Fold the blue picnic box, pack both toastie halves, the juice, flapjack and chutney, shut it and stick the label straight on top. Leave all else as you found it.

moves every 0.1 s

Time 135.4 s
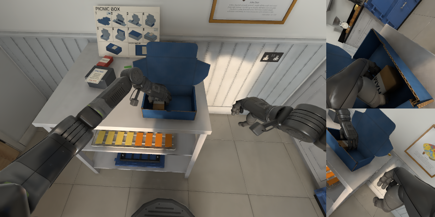C550 R574618338494598520474479594029t515525624i521569625m504569625r488569622l473572609e637575248 L498648382501597525400500506051t514489624i521423625m504423625r487423622l472410609e437599307 E503551

Lt500501500i500501500m500501500r500501500
Li500499500m500499500r500499500l500499500
Lt500501500i500498500m500498500r500498500l500498499
Lt500501500i500497500m500497500r500497500l500497499
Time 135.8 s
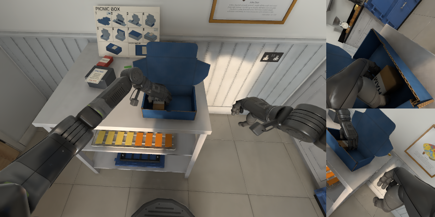C550 R574618338494598520474479594029t515525624i521569625m504569625r488569622l473572609e637575248 L498648382501597525400500506055t515491624i521421625m504421625r487421622l473410609e437599307 E503551

Lt500502500i500497500m500497500r500497500l500496499
Lt500504500i500493500m500493500r500492500l499494498
Lt500503500l500497499
Lt501500500l500499500
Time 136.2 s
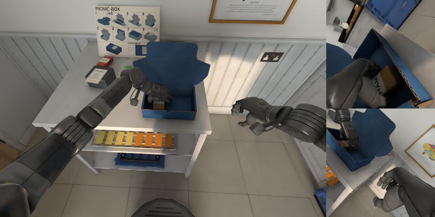C550 R574618338494598520474479594029t515525624i521569625m504569625r488569622l473572609e637575248 L498647382501597526400500506065t515495624i521415625m504414625r487414622l472405607e436599307 E503551

Ll500502501
Lt500498500l500503501
Ll500503501
Ll500504501
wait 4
L498499499
hold
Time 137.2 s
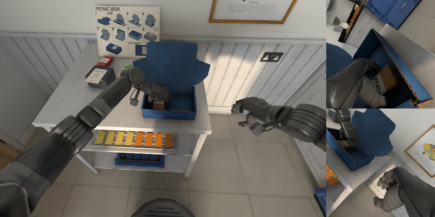C550 R574618338494598520474479594029t515525624i521569625m504569625r488569622l473572609e637575248 L498647382501597526400500506064t515493624i521414625m504414625r487413622l472411609e436599307 E503551

hold
hold
R499476499 L499488499
R499454499 L499476499
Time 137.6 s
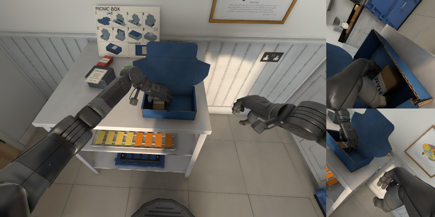C550 R574616338494598520474479594029t515525624i521569625m504569625r488569622l473572609e638574248 L498647381501597525400500506064t515493624i521414625m504414625r487413622l472411609e436599307 E503551

R499440499 L499462499
R498443498 L498456499
R498462498 L498450500
L497450498500499499500e490482509
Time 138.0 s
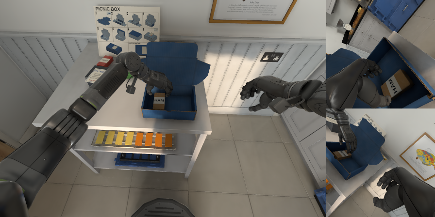C550 R574595338494598520474479594029t515525624i521569625m504569625r488569622l473572609e639569251 L498628382502597526400500506064t515493624i521414625m504414625r487413622l472411609e433594309 E503551

L485458489499491497500
L470471479498482495500
R498498499 L461479473497476494500
L459480472497474493500
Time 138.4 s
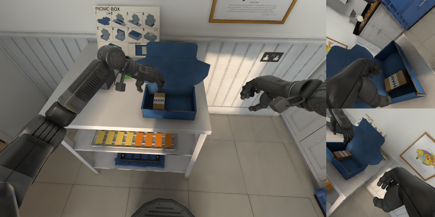C550 R573595338494598520474479594029t515525624i521569625m504569625r488569622l473572609e639569251 L487616374502597524402506481064t515493624i521414625m504414625r487413622l472411609e420595304 E503551

L459480472497474493500
L459480473497474493500
L460480473497475493500
L461480473497475493500
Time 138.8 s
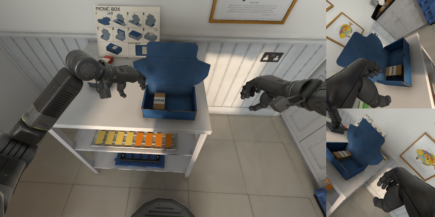C550 R574595338494598520474479594029t515525624i521569625m504569625r488569622l473572609e639569252 L471608363503598522416514448064t515493624i521414625m504414625r487413622l472411609e403598292 E503551

L460480472497474493500
L460480473498474493500
L460481473497475493500
L460481473497474493500
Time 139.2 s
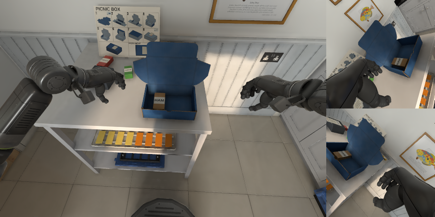C550 R574595338494598520474479594029t515525624i521569625m504569625r488569622l473572609e639569252 L456601352506598521441520422064t515493624i521414625m504414625r487413622l472411609e391596278 E503551

L460480473497474493500e475490467
L462481475497476494500e478490469
L475488483498484496500
hold
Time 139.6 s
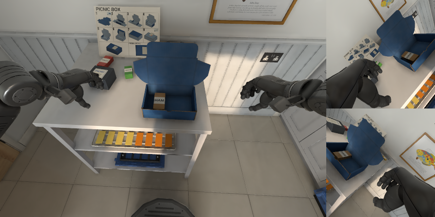C550 R574595338494598520474479594029t515525624i521569625m504569625r488569622l473572609e639569252 L444595344507598520465522409064t515493624i521414625m504414625r487413622l472411609e382593266 E503551

hold
hold
hold
hold
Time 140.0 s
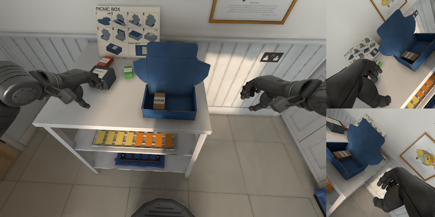C550 R574595338494598520474479594029t515525624i521569625m504569625r488569622l473572609e639569252 L444595344507598520466521408064t515493624i521414625m504414625r487413622l472411609e382593266 E503551

hold
hold
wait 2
B499505495
B499513486
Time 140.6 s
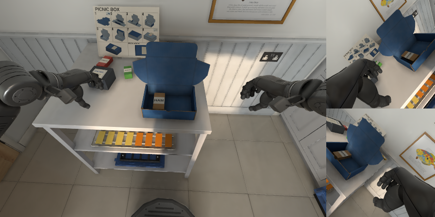C550 R573595338494598520474479594029t515525624i521569625m504569625r488569622l473572609e638569252 L444595344507598520466521408064t515493624i521414625m504414625r487413622l472411609e381593266 E503551

B498522475
R495498499500500499500 L494501500 B497530466
B497538457
B497547448
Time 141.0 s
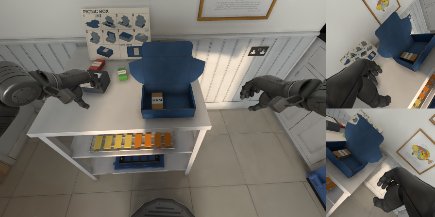C550 R573595338494598520474479594029t515525624i521569625m504569625r488569622l473572609e640569256 L443595344507598520466521408064t515493624i521414625m504414625r487413622l472411609e383592264 E503551

B497553441
B497558435
B497560432
B497565427
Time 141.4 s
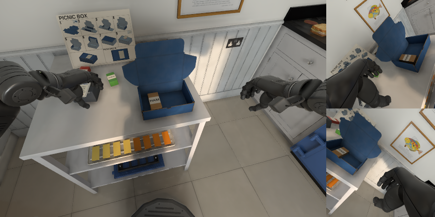C550 R573595338494598520474479594029t515525624i521569625m504569625r488569622l473572609e638569252 L443595344507598520466521408064t515493624i521414625m504414625r487413622l472411609e382593266 E503551

B497565427
B498566427
R499500502 B498565428
B497563429
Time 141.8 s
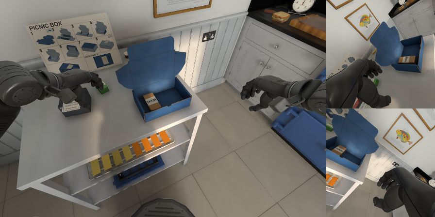C550 R574595338495598520474479594029t515525624i521569625m504569625r488569622l473572609e642569256 L444595344507598520466521408064t515493624i521414625m504414625r487413622l472411609e385593264 E503551

B497559434
B497553440
B497547447
B497541455
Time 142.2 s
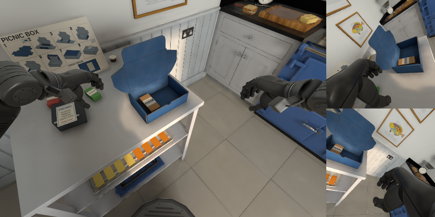C550 R574595338495598520474479594029t515525624i521569625m504569625r488569622l473572609e640569252 L444595344507598520466521408064t515493624i521414625m504414625r487413622l472411609e383593267 E503551

B498533463
B498524472
B499516482
hold
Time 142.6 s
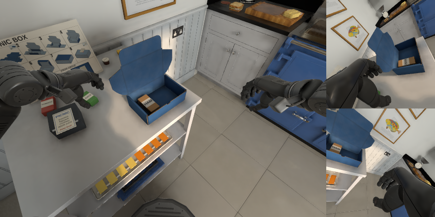C550 R574595338495598520474479594029t515525624i521569625m504569625r488569622l473572609e641568252 L444595344507598520466521408064t515493624i521414625m504414625r487413622l472411609e384593266 E503551

hold
hold
hold
hold
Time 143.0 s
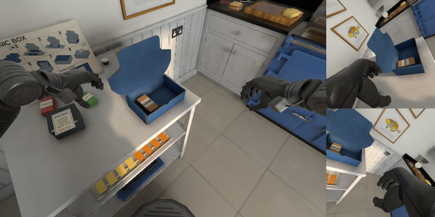C550 R574595338494598520474479594029t515525624i521569625m504569625r488569622l473572609e638569252 L444595344507598520466521408064t515493624i521414625m504414625r487413622l472411609e382593266 E503551

hold
R498501500 L498501500
R500506500e499509500 L500506500e497502499
R501515500e499519500 L501515500e495507499
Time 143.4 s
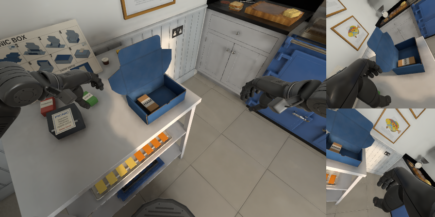C550 R574596338495598520474479594029t515525624i521569625m504569625r488569622l473572609e639568252 L444596344507598520466521408064t515493624i521414625m504414625r487413622l472411609e382592266 E503551

R501524500e499526500 L501523500e494513498
R500527500e499527500 L500527500e495516497
R499524500e500525500 L499525500e496517498
R499523500e500525501 L499524500e496517500
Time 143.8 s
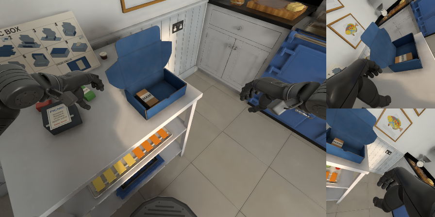C551 R574597337494598520474479594029t515525624i521569625m504569625r488569622l473572609e638571251 L444597343507598520466521408064t515493624i521414625m504414625r487413622l472411609e380590264 E503551

R500523500e500525501 L500523500e496518501
R500523500e500525501 L500523500e496518501
R500522500e500525502 L500522500e496517501
R500518500e501523503 L500517500e495515503
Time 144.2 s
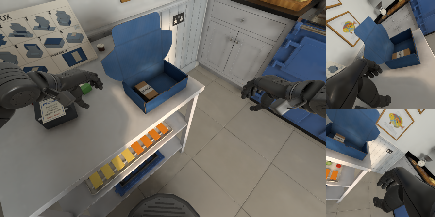C552 R574596335495598520474479594029t515525624i521569625m504569625r488569622l473572609e639569249 L444596341507598520466521408064t515493624i521414625m504414625r487413622l472411609e378585262 E503551

R500511500e501517502 L500510500e496509504
Re500508502 Le497502502
hold
hold
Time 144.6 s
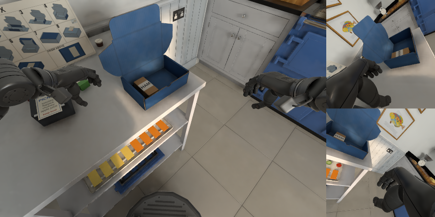C552 R574594333495598520474479594029t515525624i521569625m504569625r488569622l473572609e639570248 L444594339507598520466521408064t515493624i521414625m504414625r487413622l472411609e377584261 E503551

hold
R500500500
E503499
E519489
E547472
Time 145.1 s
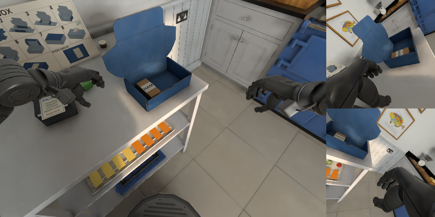C552 R575594332495598520475479595029t515525624i521569625m504569625r488569622l473572609e639570246 L446594341507598520464521409064t515493624i521414625m504414625r487413622l472411609e377584264 E504550

E574456
E586449
E575456
E548472
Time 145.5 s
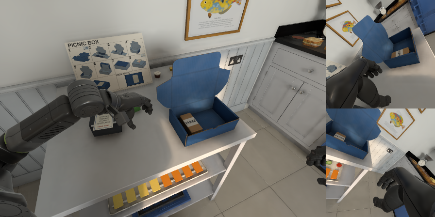C540 R605598299502598521510479597029t515525624i521569625m504569625r488569622l473572609e635574196 L486598352514598516435521427064t515493624i521414625m504414625r487413622l472411609e395588303 E524538

hold
hold
hold
hold
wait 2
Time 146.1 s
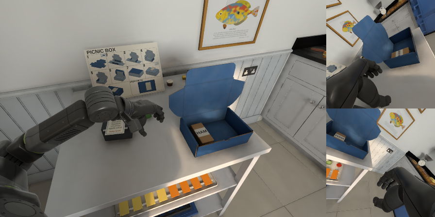C538 R608598294503598521514479597029t515525624i521569625m504569625r488569622l473572609e633574189 L492599352515598515431521430064t515493624i521414625m504414625r487413622l472411609e399588308 E527537

L483502518505505504500t500504500i500496500m500496500r500496500l500497499
L466504536509510508500t500510500i500490500m500490500r500490500l500492497
L454505547512512510500
L454505547512513510500l500495498
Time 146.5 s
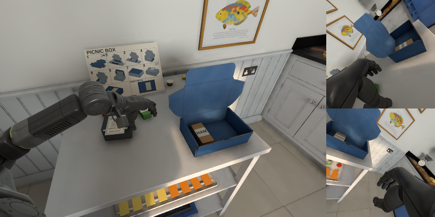C538 R608598294503598521514479597029t515525624i521569625m504569625r488569622l473572609e633574189 L481600363508597523423521440081t515501625i521405625m504405625r487405622l472405607e391580304 E527537

L454505547513513510500e484474488
L455505547513513510500
L455506546513512510500
L455506547513513511500
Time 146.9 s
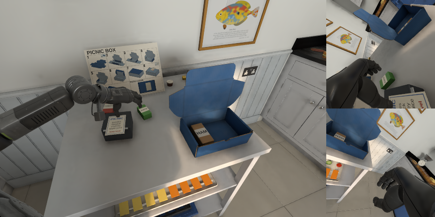C538 R608599294503598521514479597029t515525624i521569625m504569625r488569622l473572609e633574189 L463602382501592538411518458084t515503624i521404625m504404625r487403622l472403606e387572300 E527537

L455506547513513511500
L455506547513513511500
L454506546513513511500
L455506546513513511500
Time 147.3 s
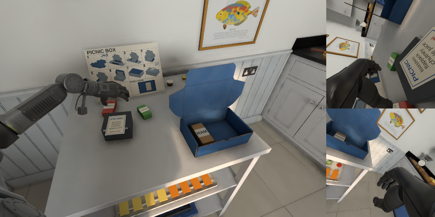C538 R608599294503598521514479597029t515525624i521569625m504569625r488569622l473572609e633574189 L444605401496584554403511477084t515503624i521404625m504404625r487403622l472403606e390577303 E527537

L455506546513512511500
L458506543512512510500
L472504528508508507500
L488501512
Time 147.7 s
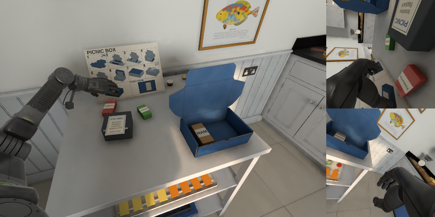C538 R608599294503598521514479597029t515525624i521569625m504569625r488569622l473572609e633574189 L429607416496576565400502492084t515503624i521404625m504404625r487403622l472403606e399582311 E527537

hold
hold
hold
L501499500
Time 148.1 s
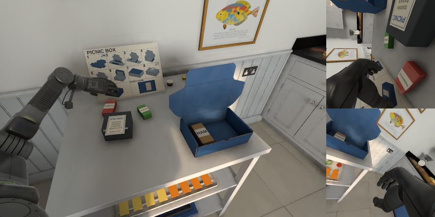C538 R608599294503598521514479597029t515525624i521569625m504569625r488569622l473572609e633574189 L427607418496574567400500493084t515503624i521404625m504404625r487403622l472403606e399582312 E527537

L501501500500500501500
L501512500
L500523499500501500500
L499531498500501500500
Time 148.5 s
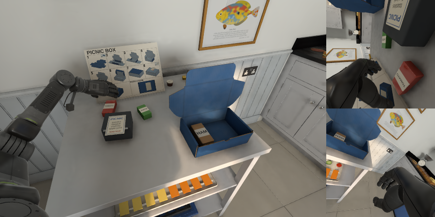C538 R608599294503598521514479597029t515525624i521569625m504569625r488569622l473572609e633574189 L427610418495574567400499493084t515503624i521404625m504404625r487403622l472403606e400584311 E527537

L499532499
L500533499
L501531499
L500525499
